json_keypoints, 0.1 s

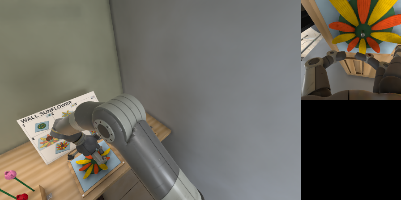R 443 364 68, 3 -39 -92, 90 42 -15, 25, tips 0 -25 158, 30 125 157, 0 23 160, -30 124 157. Base. Camera 27 146 751, 80 -10 -60, -13 -99 0
{"arm": {"points": [439.6, 410.7, 178.7, 422.5, 354.5, 71.7, 462.7, 373.3, 64.8], "thumb": [0.0, -25.3, 158.1], "index": [30.3, 124.9, 156.6], "middle": [0.0, 22.9, 160.1], "ring": [-30.3, 124.5, 156.9]}, "base": [0.0, 0.0, 0.000]}

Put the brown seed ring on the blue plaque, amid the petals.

{"arm": {"points": [439.8, 404.2, 184.2, 427.9, 348.0, 76.5, 456.7, 381.2, 65.5], "thumb": [0.0, -25.6, 158.0], "index": [30.3, 125.9, 156.4], "middle": [0.0, 22.8, 160.0], "ring": [-30.3, 124.1, 157.3]}}
